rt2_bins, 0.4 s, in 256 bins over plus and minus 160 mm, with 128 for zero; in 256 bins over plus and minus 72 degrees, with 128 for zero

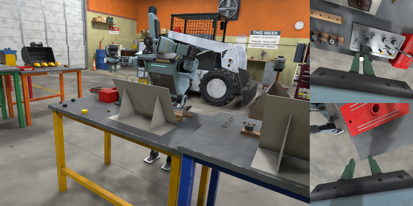R 377 -358 1007, 0 -1 -100, 99 -14 0, 40. L 493 114 1078, 0 1 -100, 0 -100 -1, 12. Base. Camera 1785 1018 1269, -81 -52 -27, -55 83 6

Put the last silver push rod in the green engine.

0 128 128 128 128 128 128 162 122 129 113 126 128 128 255 128 128 128
